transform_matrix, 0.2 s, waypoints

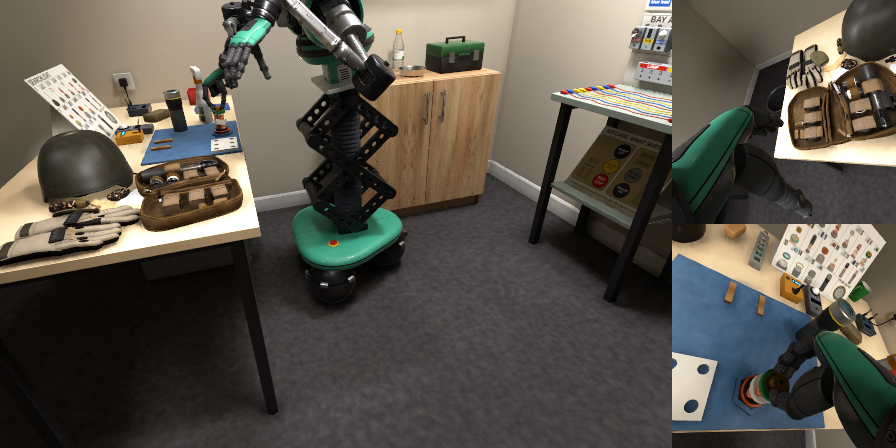R 457 -6 869, 0 2 -100, 94 -33 -1, 19, tips 16 29 124, 23 62 125, 7 63 125, -10 42 56, -22 41 51. L 346 478 1032, 0 1 -100, -85 -53 -1, 96, tips 15 12 123, 21 -106 124, 4 -106 125, -12 -107 122, -28 -104 102. Base. Camera 388 1541 1207, -19 -84 -51, -97 25 -5
right matrix: 0.331 0.944 -0.004 0.457 0.944 -0.331 0.017 -0.006 0.014 -0.009 -1.000 0.869; gripper: 0.019; thumb: 0.016 0.029 0.124; index: 0.023 0.062 0.125; middle: 0.007 0.063 0.125; ring: -0.010 0.042 0.056; little: -0.022 0.041 0.051
left matrix: 0.529 -0.848 0.002 0.346 -0.848 -0.529 0.011 0.478 -0.009 -0.008 -1.000 1.032; gripper: 0.096; thumb: 0.015 0.012 0.123; index: 0.021 -0.106 0.124; middle: 0.004 -0.106 0.125; ring: -0.012 -0.107 0.122; little: -0.028 -0.104 0.102
base: 0.000 0.000 0.000

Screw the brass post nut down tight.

right matrix: 0.757 0.654 -0.001 0.458 0.654 -0.757 0.006 -0.004 0.003 -0.005 -1.000 0.867; gripper: 0.004; thumb: 0.017 0.039 0.122; index: 0.023 0.058 0.123; middle: 0.006 0.057 0.122; ring: -0.010 0.043 0.055; little: -0.021 0.041 0.052
left matrix: 0.529 -0.849 0.002 0.346 -0.849 -0.529 0.010 0.477 -0.007 -0.007 -1.000 1.032
